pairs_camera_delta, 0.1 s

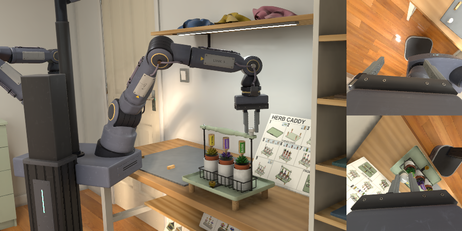R 277 48 1341, 4 99 16, -100 4 0, 24. L -563 -64 1849, 4 99 17, 92 3 -39, 110. Base. Camera 564, -4 -99 -17

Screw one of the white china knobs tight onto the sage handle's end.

R: position x=+0 y=+2 z=+0 rotation rx=+0.6 ry=+0.4 rz=+0.5 grip=+16 | L: position x=+0 y=+0 z=+0
